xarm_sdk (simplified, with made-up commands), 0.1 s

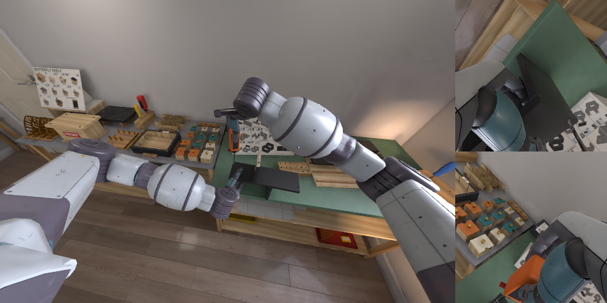R 643 76 343, 2 0 -100, 94 35 2, 35, tips 20 30 153, 30 85 154, 5 86 154. L 592 30 124, 96 -29 0, 0 0 100, 50, tips 21 -23 154, 30 -93 154, 6 -94 154. Base. Camera 127 14 756, 70 12 -71, 17 -99 0
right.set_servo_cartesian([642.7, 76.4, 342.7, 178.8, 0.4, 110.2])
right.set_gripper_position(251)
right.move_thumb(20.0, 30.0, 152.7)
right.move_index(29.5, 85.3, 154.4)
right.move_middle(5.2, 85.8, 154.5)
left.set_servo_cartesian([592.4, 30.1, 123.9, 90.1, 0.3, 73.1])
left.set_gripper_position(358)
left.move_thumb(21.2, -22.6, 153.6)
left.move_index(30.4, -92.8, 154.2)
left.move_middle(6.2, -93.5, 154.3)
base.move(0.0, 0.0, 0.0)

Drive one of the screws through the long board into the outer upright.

right.set_servo_cartesian([643.7, 75.1, 332.1, 179.1, 0.5, 110.0])
right.set_gripper_position(144)
right.move_thumb(24.5, 69.8, 138.8)
right.move_index(29.6, 60.6, 146.6)
right.move_middle(5.9, 69.5, 149.4)
left.set_servo_cartesian([594.5, 30.1, 124.9, 90.0, 0.3, 73.1])
left.set_gripper_position(360)
left.move_thumb(21.6, -22.5, 153.3)
left.move_index(30.4, -92.0, 154.4)
